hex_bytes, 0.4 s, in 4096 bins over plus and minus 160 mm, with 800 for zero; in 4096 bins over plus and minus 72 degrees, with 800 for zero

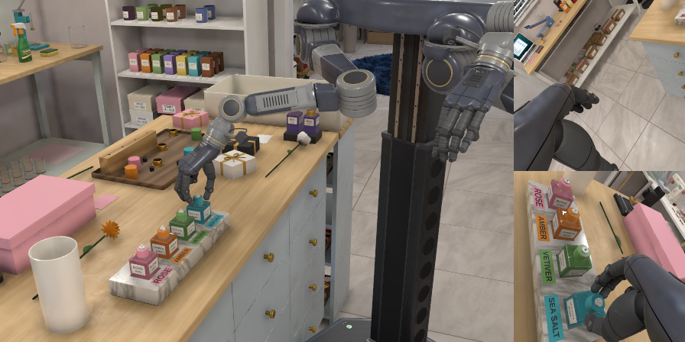R -168 636 1288, -2 100 0, -88 -2 -48, 28, tips 15 25 124, 23 69 126, 6 68 125, -10 41 65, -22 39 59. L 351 387 972, 0 100 0, 75 0 66, 96, tips 15 12 123, 21 -106 124, 4 -106 125, -13 -107 122, -28 -104 102. Base. Camera 737, -1 40 91, 100 3 0

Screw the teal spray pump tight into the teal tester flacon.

7FB8077FB7F8818370B5580080080080080080080080080080080081380A7FF80F800800800800800800000800800800800800800800800800800800800800800800800800800
